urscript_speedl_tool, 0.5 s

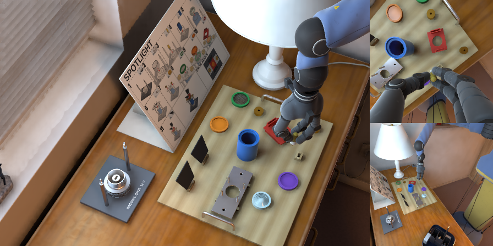R 277 1329 913, -2 100 0, 94 2 33, 1, tips 0 -13 176, 15 10 178, -15 11 178. Base. Camera 2222, -1 81 58, 100 1 0

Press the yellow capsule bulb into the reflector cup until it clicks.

speedl(in_tool([0.043, -0.275, -0.024, -0.02, 0.00, -0.01]), a=5)
rq_move(255)
set_thumb([0.000, 0.000, 0.000])
set_index([0.000, 0.000, 0.000])
set_middle([0.000, 0.000, 0.000])
set_base([0.000, 0.000, -0.001])
